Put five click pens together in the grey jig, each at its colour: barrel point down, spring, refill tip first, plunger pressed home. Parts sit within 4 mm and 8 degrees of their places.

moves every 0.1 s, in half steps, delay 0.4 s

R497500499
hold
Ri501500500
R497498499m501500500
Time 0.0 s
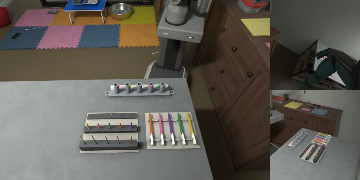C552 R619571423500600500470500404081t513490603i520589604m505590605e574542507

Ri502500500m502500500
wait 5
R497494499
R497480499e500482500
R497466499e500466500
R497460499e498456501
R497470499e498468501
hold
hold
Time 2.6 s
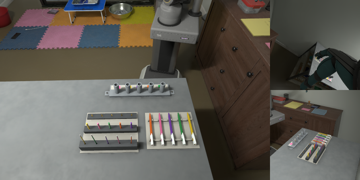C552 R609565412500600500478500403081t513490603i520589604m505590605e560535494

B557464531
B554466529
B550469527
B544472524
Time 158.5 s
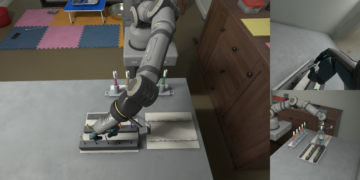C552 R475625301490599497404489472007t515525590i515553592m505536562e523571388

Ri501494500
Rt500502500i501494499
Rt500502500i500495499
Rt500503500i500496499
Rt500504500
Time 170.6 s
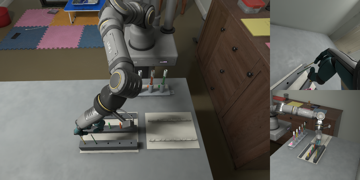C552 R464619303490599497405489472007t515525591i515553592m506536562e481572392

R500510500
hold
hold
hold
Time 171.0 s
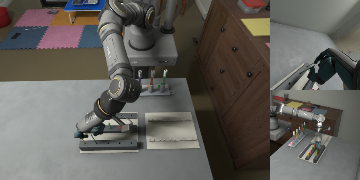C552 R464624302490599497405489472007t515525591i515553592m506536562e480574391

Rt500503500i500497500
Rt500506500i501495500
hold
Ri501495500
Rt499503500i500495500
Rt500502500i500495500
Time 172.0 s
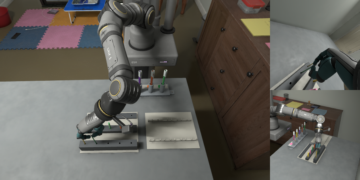C552 R464625302490599497405489472000t515531591i516546592m506536562e480574391

Rt500502499i500498499
Rm500500498
hold
hold
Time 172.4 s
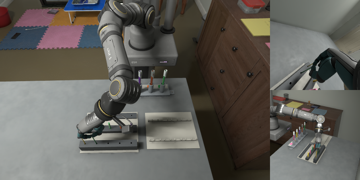C552 R464625302490599497405489472000t515531591i516545592m506536562e480574391

R500480500
R500460500
R500440500
R500432502
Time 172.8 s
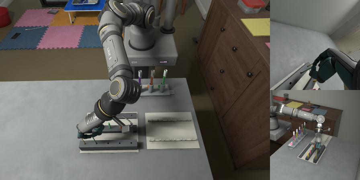C552 R464625302490599497405489472000t514532590i516544592m506536560e480574391

R505430507
R515432516500498500500
R538440537500494500500
R561450560500490500500
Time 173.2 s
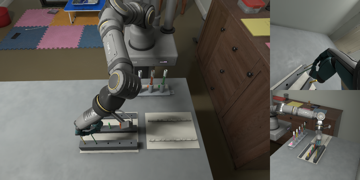C552 R464618302490599497405489472000t514532590i516544592m506536559e481573391

R578458579500488500500
R586460588500486500500
R590462590502486500500
R590462590502486500500
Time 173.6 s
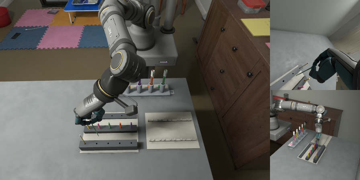C552 R468606306490599496405489470000t514532590i516544592m506536559e482567394

R590462590502486500500
R590460590502486500500
R590460590502486500500
R590462590502486500500e521464560
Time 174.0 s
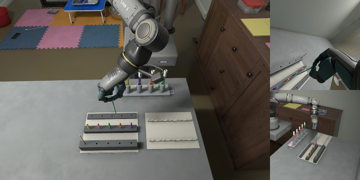C552 R484599322490599495408489462000t514532590i516544592m506536559e480554407

R590462588502486500500e512474553
R590464588502482498500e500486542
R587468584502474498500e487496532
R580476579502466500500e473506520
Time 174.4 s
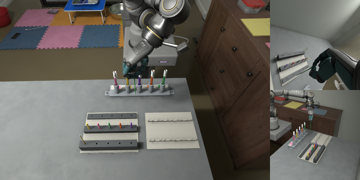C552 R500592338490599494412488454000t514532590i516544592m506536559e484544420

R567486567502460500500e463514510
R552496551502460500500e460518502
R538508537502468498500
R526518524502478498500
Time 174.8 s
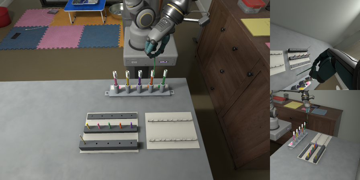C552 R516586353491599493419488443000t514532590i516544592m506536559e484541428

R514518514500488498500
R507510505500494500500
hold
hold
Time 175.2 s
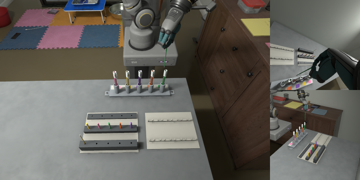C552 R525586362492599492434489426000t514532590i516544592m506536559e478543429

hold
hold
hold
R498500498
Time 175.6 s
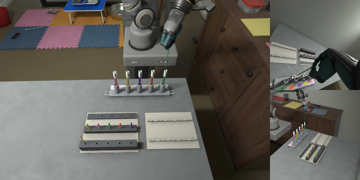C552 R527588364493599491437489423000t514532590i516544592m506536559e477544429

R498502498
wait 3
R502504500500500502500
R506510499
R506516499498500502500
R502518498
R500522498
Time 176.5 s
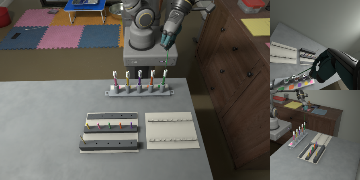C552 R527588364493599491437489423000t514532590i516544592m506536559e477544429

R498526498
R498520500e499502494
hold
R500502498502500500500
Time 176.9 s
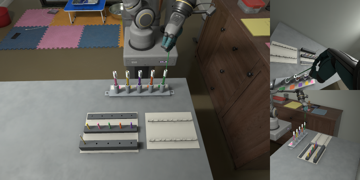C552 R528590364491599491437487423000t514532590i516544592m506536559e478543429

hold
hold
R498526500
R498554498
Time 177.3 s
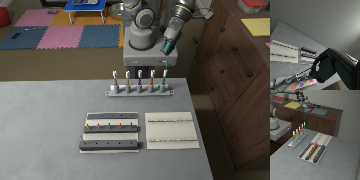C552 R528594364491599490437487423000t514532590i516544592m506536559e478543429

R498576498e513496494
R500578498e517496491
R498570500e517494491
R498558500e519494495
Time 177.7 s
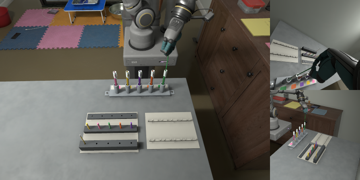C552 R528595364491599491437488423000t514532590i516544592m506536559e479543429

R498542498e516494496
R498526498
R498512498
R500504500
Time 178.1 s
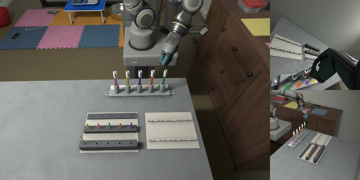C552 R528609363491599491437488423000t514532590i516544592m506536559e482542428

hold
hold
R498500498
Rt500501500
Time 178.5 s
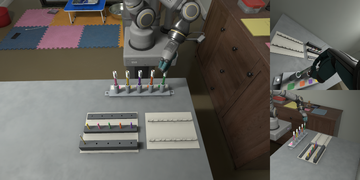C552 R527615363491599491437488423000t514532590i516544592m506536559e484541427

Rt500501500i500499500
Rt500499500i500501500
Rt500499500i500502500
Rt500498500i500503500
Rt500497500
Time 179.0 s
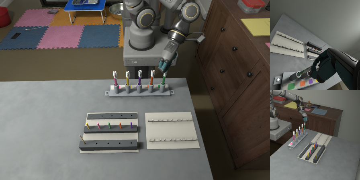C552 R527615363491599491437488423000t514532590i516544592m506536559e484541427

Rt500494500i499507500
Rt500496500m500500502
hold
Rm500500502
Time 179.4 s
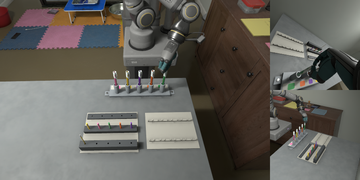C552 R527615363491599491437488423000t514530590i516546592m506536559e484541427

hold
Rm500500501
R500496498
R495478497
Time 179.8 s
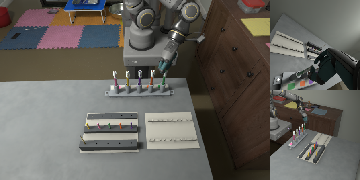C552 R527615363491599491437488423006t514526590i515552592m506536561e484541427

R488462490500502500500
R461462467500510500500e479508505
R431474442500518500500e484508502
R408490423500522500500e491506497
R399498416500524500500e499502490
